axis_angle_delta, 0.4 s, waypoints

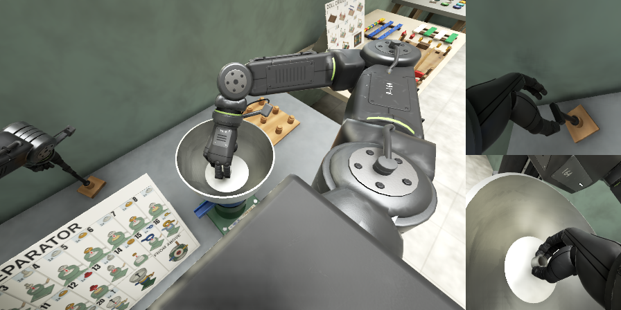R 292 -197 1009, 0 1 -100, -51 86 1, 16, tips 13 25 105, 21 53 105, 5 54 105, -9 36 47, -18 35 43. L 686 142 915, 0 0 -100, -88 -47 0, 52, tips 13 -8 105, 20 -72 105, 5 -72 106, -8 -34 55, -18 -33 50. Base. Head -42 55. Camera 108 -50 1409, 42 -38 -82, -67 -74 0

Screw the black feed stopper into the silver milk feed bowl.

right position: -0.3 -0.5 -0.7; rotation: -0.23 -0.97 0.00 1.0; gripper: 0.1; thumb: 0.1 1.8 -0.7; index: -0.2 -1.0 -0.4; middle: 0.0 -0.9 -0.4; ring: 0.0 0.0 0.0; little: 0.0 0.0 0.0
left position: -0.5 -0.5 -1.0; rotation: 0.06 0.07 -1.00 1.0; gripper: 5.2; thumb: 0.0 0.0 0.0; index: 0.0 0.0 0.0; ring: 0.0 0.0 0.0; little: 0.0 0.0 0.0
base: 0.0 0.0 0.0
